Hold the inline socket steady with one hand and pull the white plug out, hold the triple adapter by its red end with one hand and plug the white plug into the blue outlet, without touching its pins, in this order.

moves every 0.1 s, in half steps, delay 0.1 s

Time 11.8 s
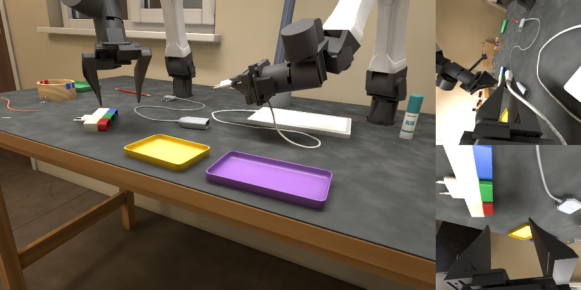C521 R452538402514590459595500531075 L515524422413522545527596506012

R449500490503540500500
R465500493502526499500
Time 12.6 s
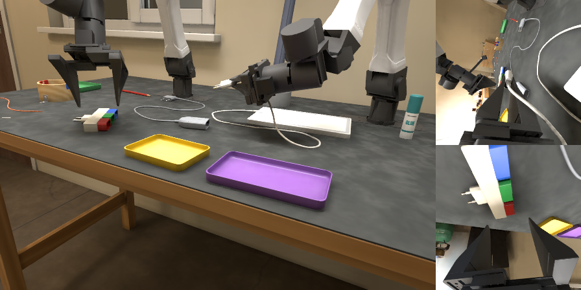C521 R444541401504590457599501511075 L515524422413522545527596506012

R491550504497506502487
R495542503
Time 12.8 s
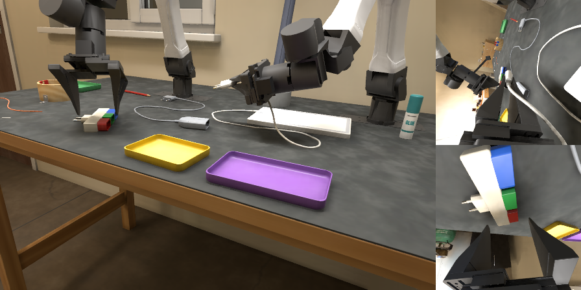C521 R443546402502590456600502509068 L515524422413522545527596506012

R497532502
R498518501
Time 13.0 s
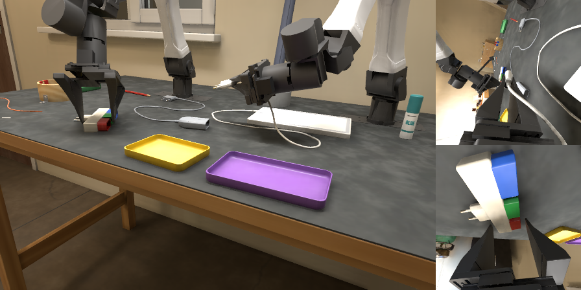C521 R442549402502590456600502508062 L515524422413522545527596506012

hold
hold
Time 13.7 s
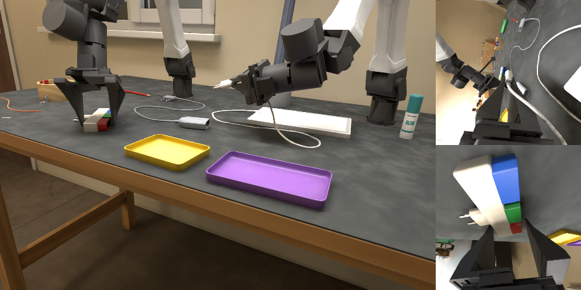C521 R442550402502590456600502508061 L515524422413522545527596506012

R500502500500500500460
R500502500500500500490
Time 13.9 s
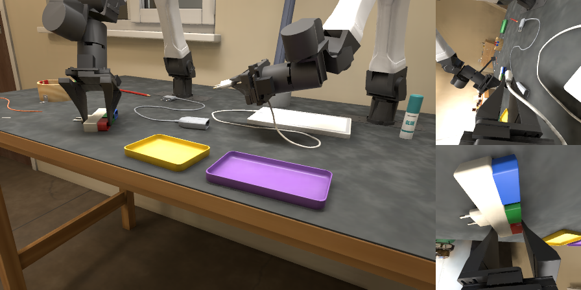C521 R443550402502590456600502508046 L515524422413522545527596506012

R499490498500502497490 L494500499
R502470496500506493490 L482500498498502501500
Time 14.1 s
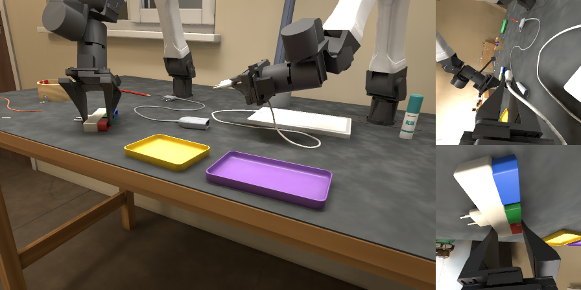C521 R442549402502590456600501508046 L515524422413522545527596506012

R509454491500514483500 L465502496
R519446489501524467500 L449502494497504500500
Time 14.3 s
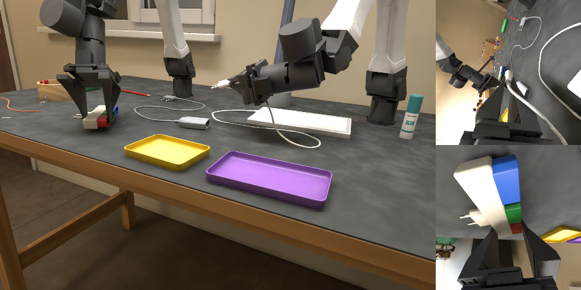C521 R443545401505590456600497504046 L512524422414522545527596505012

R524452485500530458500 L435502492497504500500
R524466485500530458500 L421504490497504500500
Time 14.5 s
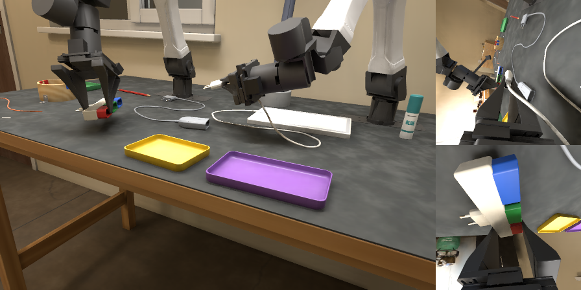C521 R445541400512589455599484495046 L506524421414522546527596504012

R517480490501522470500 L413504488497504500500
L409502489497504500500
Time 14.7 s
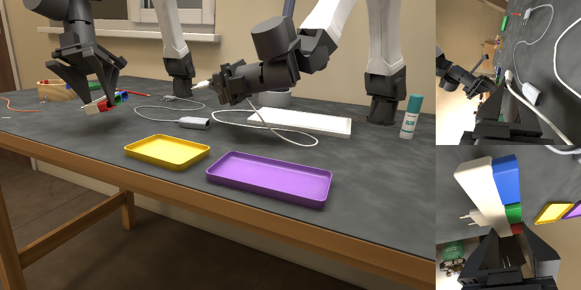C521 R447539399518587454595473487046 L498525420415523547527596502012

R503496498501504494500 L410502491494504499500
L413504491494504499500
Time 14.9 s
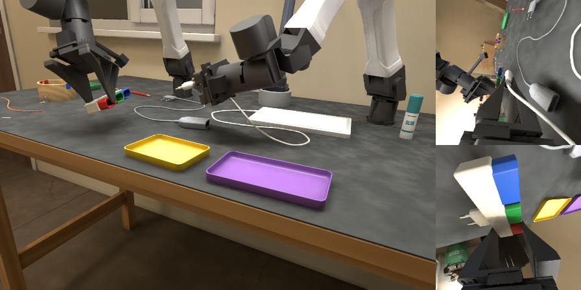C521 R447538399519587454595472485046 L489525419416524548527596500012

L423504491497504500500
R502498499499500498500 L431502493497504500500
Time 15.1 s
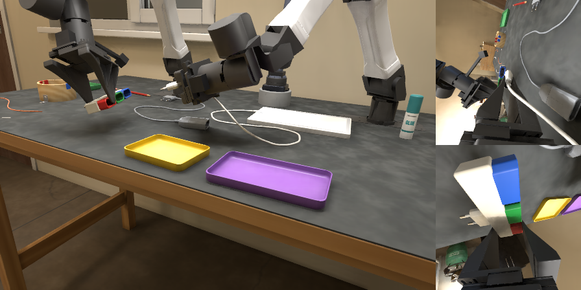C521 R447538399519587454595472485046 L482525418416524549527596499012

L444502493
L459500495
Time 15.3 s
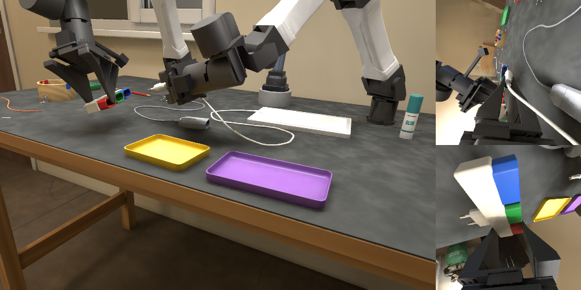C521 R447538399519587454595471485046 L476525418417525549527596498012

L473500497
hold
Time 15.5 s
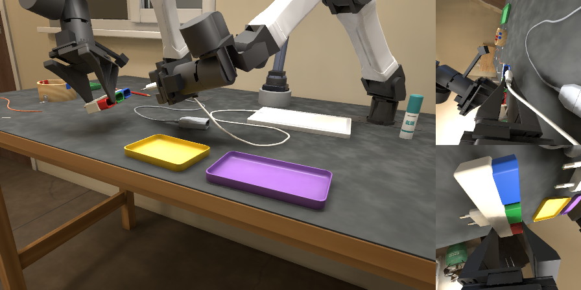C521 R447538399519587454595471485046 L473525417417525549527596497012

hold
hold
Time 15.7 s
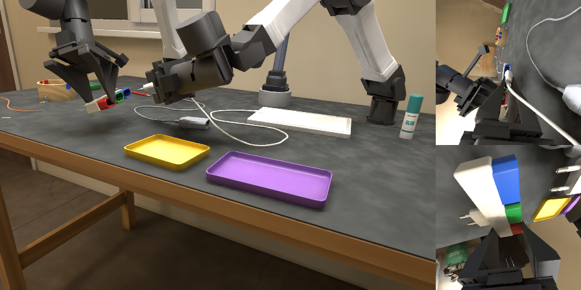C521 R447538399519587454595471485046 L473525417417525550527596497012

L489506505503498500500
L478510511506496501500
L470510514508494501500
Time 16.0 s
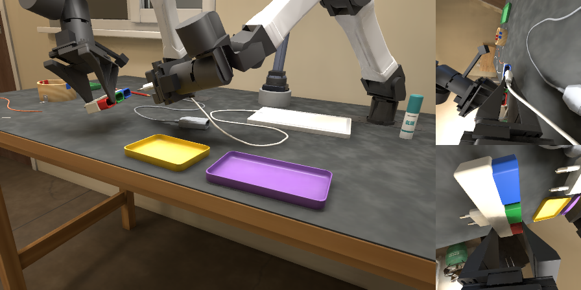C521 R447538399519587454595471485046 L472526418416524549527596498012

L466510514508492501500
L467510512507494503500
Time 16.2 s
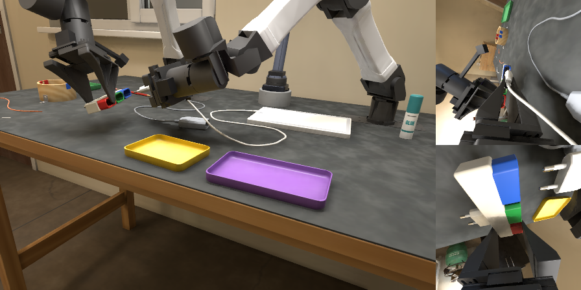C521 R447538399519587454595471485046 L469527419415523548527596502012

L469508508
L473506507
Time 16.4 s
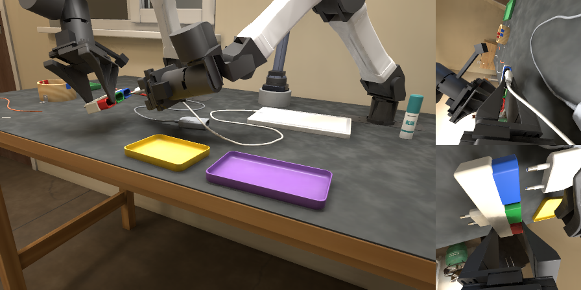C521 R447538399519587454595471485046 L466528420414522547526596504012

L478504503
L486504500
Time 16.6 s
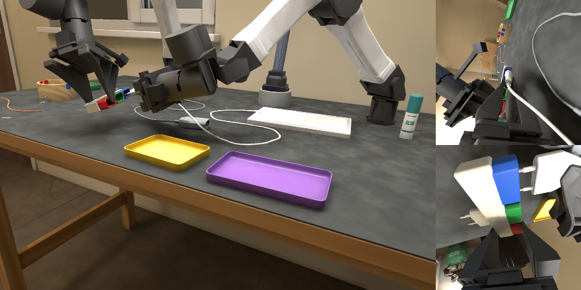C521 R447538399519587454595471485046 L463528421414521547526596504012

hold
hold
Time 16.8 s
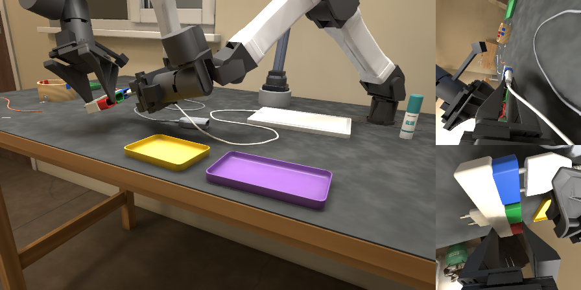C521 R447538399519587454595471485046 L462529421414521547526597504012

hold
L497502502
L491502504502498499500
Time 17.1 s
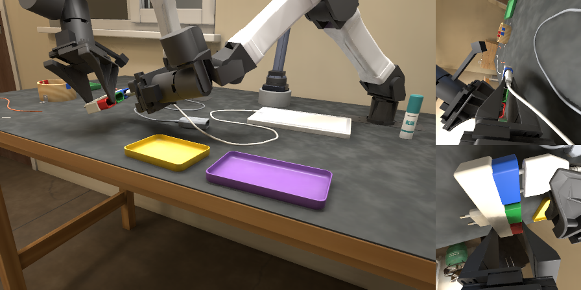C521 R447538399519587454595471485046 L462529421414521547526597504012

R506498501500500497500 L487504502
R510498500501502494500 L484506502499498498500
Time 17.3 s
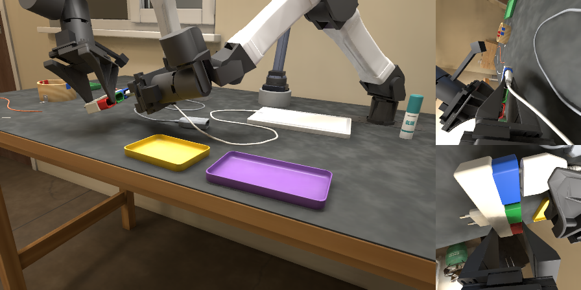C521 R447538399519587454595471485046 L461529421414521547526596504012

R517496500500502490500 L483508500499496498500
R526494501502502486500 L480512497499494498500
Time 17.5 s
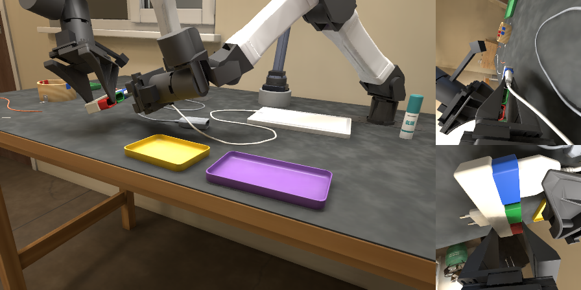C521 R448538399520587454594471485046 L460529421414521547526596504012

R532492504503504483500 L480514497499492498500
R541490505504506478500 L479514495498490497500
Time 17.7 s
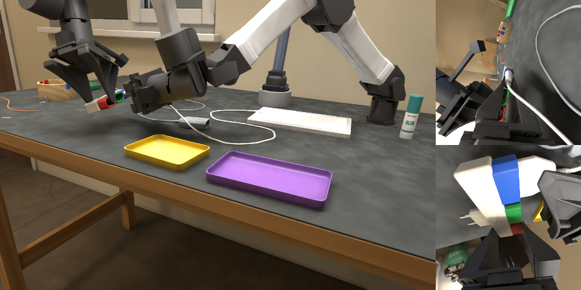C521 R448538398520587454595471486046 L459530421414521546526597504012

R542490507
hold
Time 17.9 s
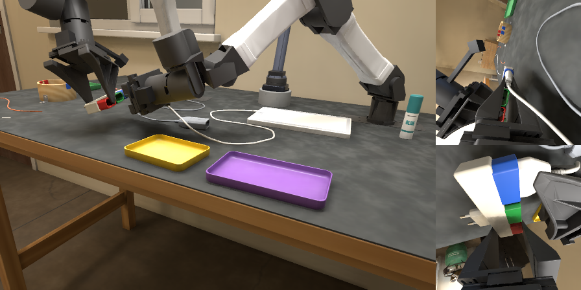C521 R448538399520587455595471486046 L458530422414521546526596504012

hold
R555486508508508470500 L481516491496488498500
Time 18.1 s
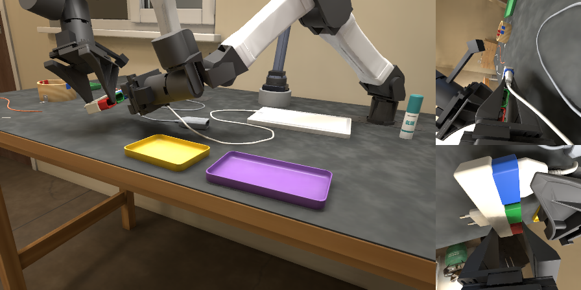C521 R448538399520587454595471486046 L458530422414521546526596504012

R573482512509510461500 L475522489495484496500
R586478515511512453500 L468528486494480495500
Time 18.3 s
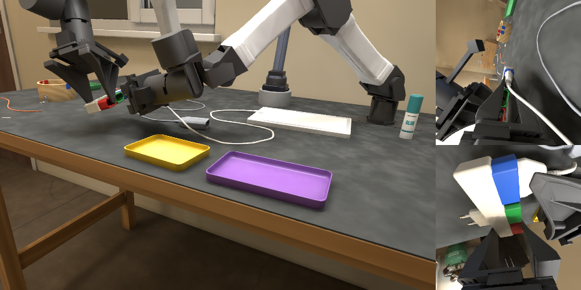C521 R449538399520587455595471486046 L457530422414521546526597504012

R603472517514514444500 L461530483493476493500
R618466521516516437500 L459532480493472493500
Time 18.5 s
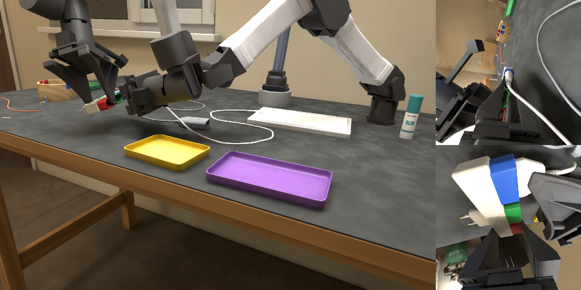C521 R449538399520587455595471487046 L456531422414522546526597503012

R631460525519518427500 L455534475493468493500
R630460528 L459534473
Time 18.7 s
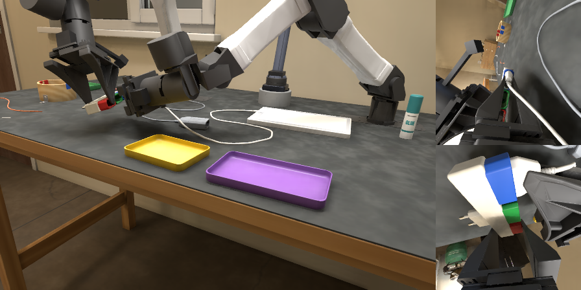C521 R449538398520587455595472488046 L455532423414522546526596504012

R630458528
L465530468490468493500
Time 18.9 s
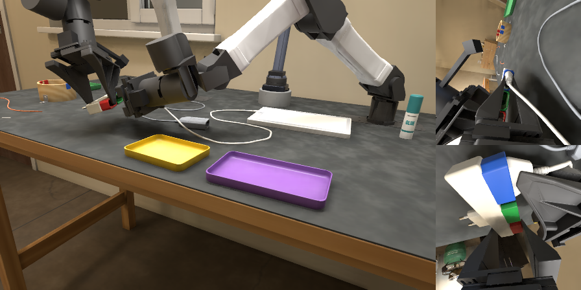C521 R450538399520587455595472488046 L455532423414521546526596504012

hold
hold
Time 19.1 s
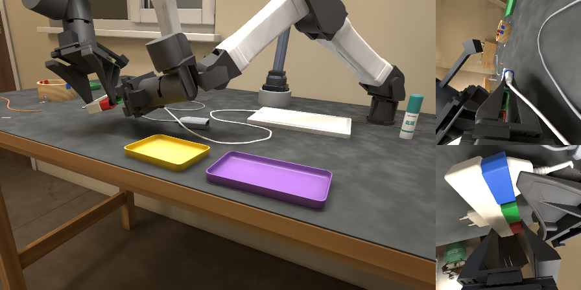C521 R450538399519587455595473488046 L455532423414522546526596504012

R598468521516518437500 L476522473494474495500
R570476516511516450500 L484514477495480496500
R544484510506512464500 L492508481498488497500
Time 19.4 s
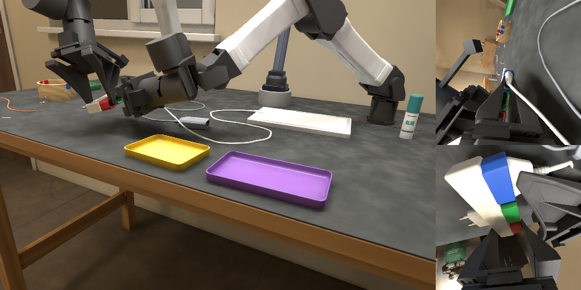C521 R449538399519588456595473488046 L455531423414521546525597504012

R516490506500510480500 L501502487499494496500
R491498501498506494500 L510496490500500497500
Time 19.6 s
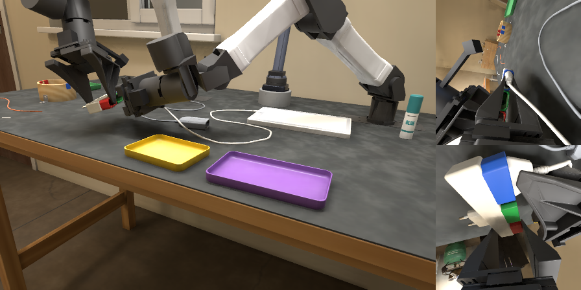C521 R448538399519587455595472487046 L455531423414520546525597504012

R470502499497504507500 L518492497502506499500
R469502495498502511500 L514492502
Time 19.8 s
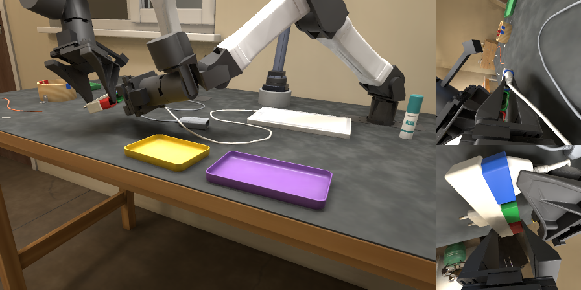C521 R447538399519587455595472487046 L456530422414521547525597504012

R475502496497502510500
R489500495498502504500 L503500500502502499500
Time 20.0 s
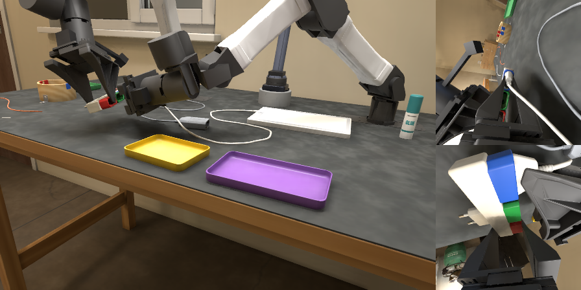C521 R447538399519587455595472486046 L457530422414521547526597504012

R500500497497502500500 L496504498500500500500
R500498497 L496504498500500500500
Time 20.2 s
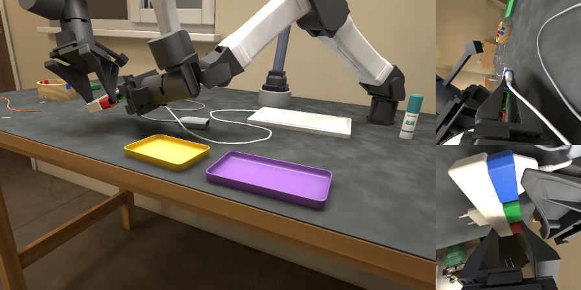C521 R447538399520587455595471486046 L457530422414521547526596504012

R500498497500502500500
L499498498
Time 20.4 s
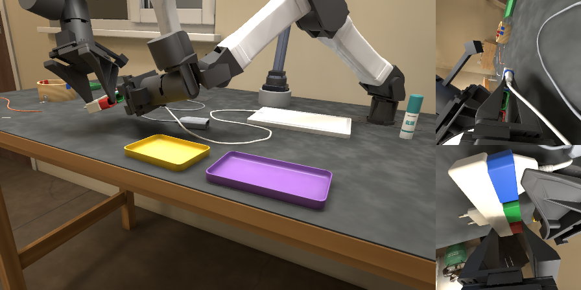C521 R447538399520587454595471486046 L456530422414521547526596504012

hold
hold
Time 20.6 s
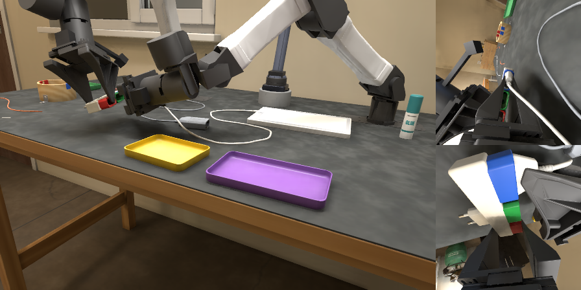C521 R447538399520587454595471486046 L456530422414521547526597504012

R500500500 L499502498502498499515
hold
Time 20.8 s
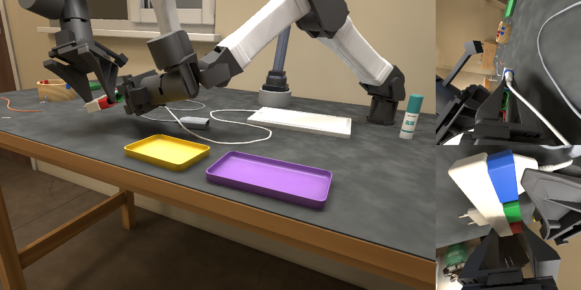C521 R447538399520587454595471486046 L456530422414521547526597504019

L500502497
hold
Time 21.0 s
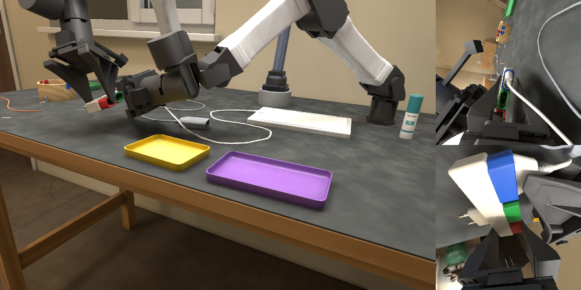C521 R447538399520587454595471486046 L456530422414521547526596504027

L506500491500500500514
L518494477
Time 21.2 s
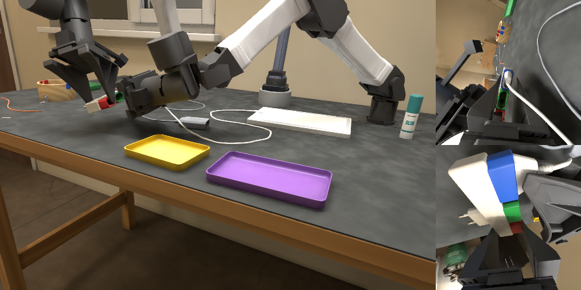C521 R447538399520587454595471486046 L456530422414521547526596505041

L534486466
L547478459
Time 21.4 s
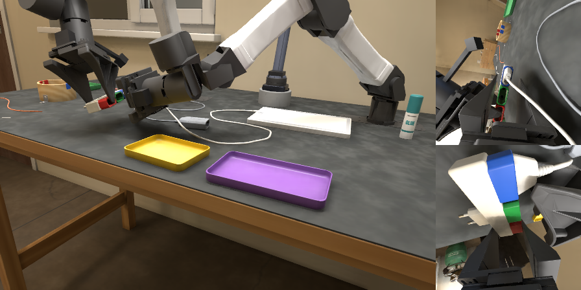C521 R447538399520587454595471486046 L459529418414521546526596505041

R500502497501504504500 L556468458
R497510495502508513500 L561458461
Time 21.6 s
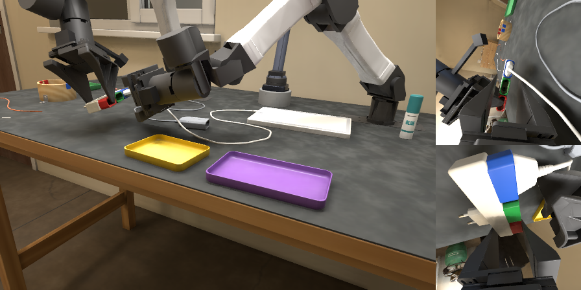C521 R447538399519587454595472485046 L464527414414521546526596505041

R493518493503512525500 L564450466
R490526490504514534500 L562448470
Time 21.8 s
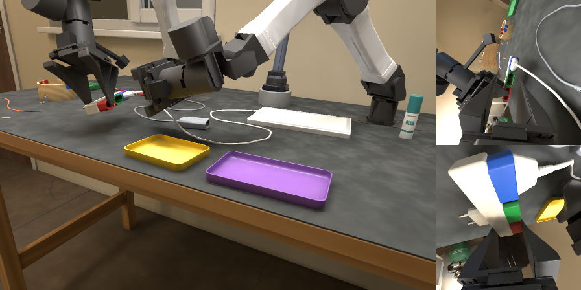C521 R447540398511589455596479482046 L470522411414521546526596504041

R490532490506514535500 L557450474
R489538491505514531500 L548458478
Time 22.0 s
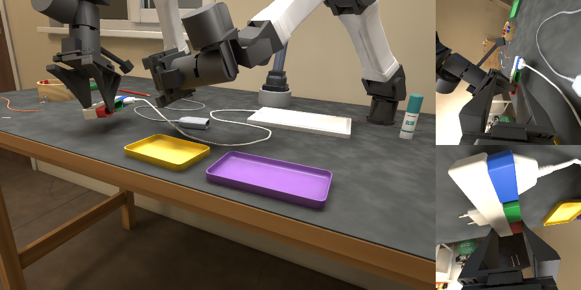C521 R446543397498590457597491477046 L476517408414521546526596504041

R493538493502510523500 L533470484
R497534495 L519484492
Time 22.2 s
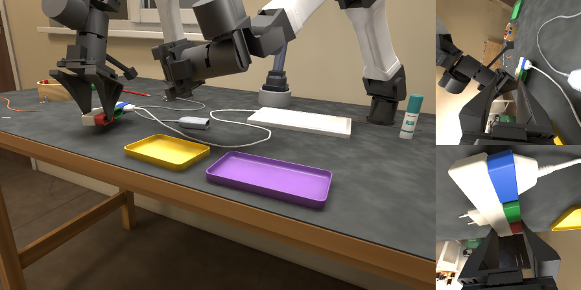C521 R445547397489590458596499474046 L479514407414521546526596504041

R499524498
hold
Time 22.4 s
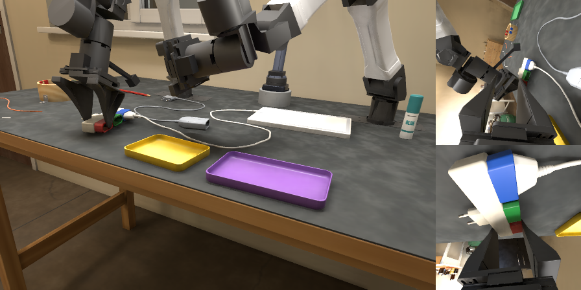C521 R445549397487590458596501473046 L480514406414521546526596504041

hold
hold
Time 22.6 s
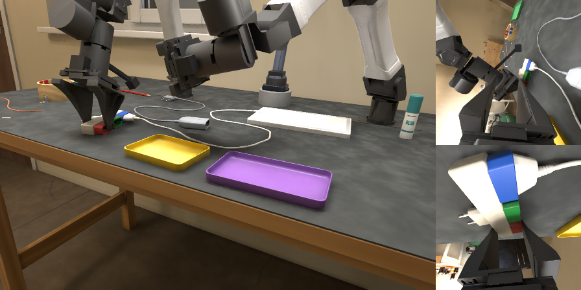C521 R445549396487589457596501473046 L480514406414521546526596505041

R501504502503500500514
hold
R500504503
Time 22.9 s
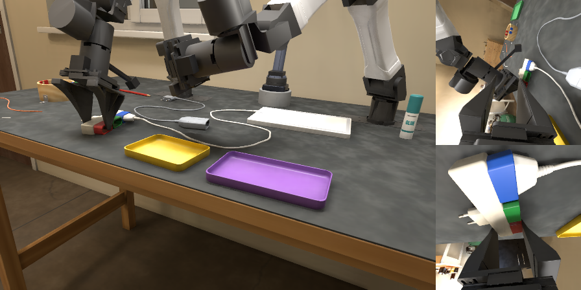C521 R445550396487590458596501473056 L480514406414521546526596505041

hold
R501500502500502500515
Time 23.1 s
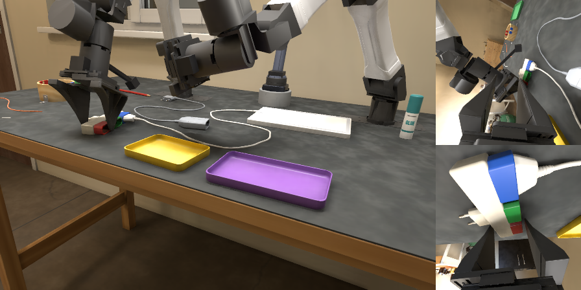C521 R445550396487590458596501473060 L480514406414521546526596505041

R500484503
R501464504
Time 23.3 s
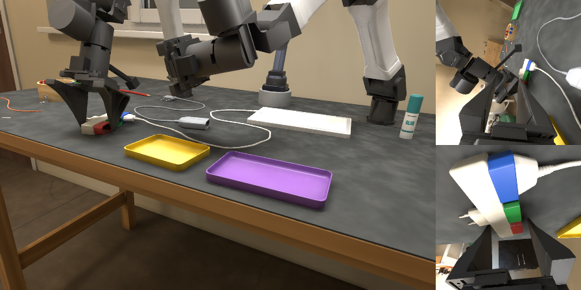C521 R445550397487590458596501473075 L480514406414521546526596505041

R503444505494500502500
R504430509488500504500
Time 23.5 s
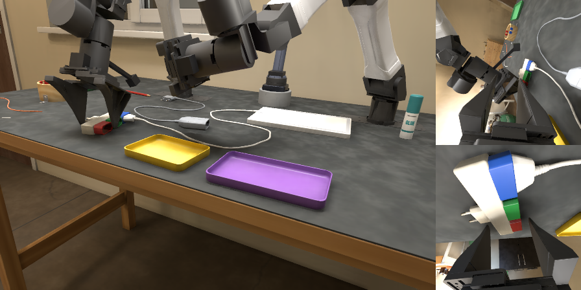C521 R445546397487590458596501473075 L480514406414521546526596505041

R508422514483500507500
R510422517480500507500
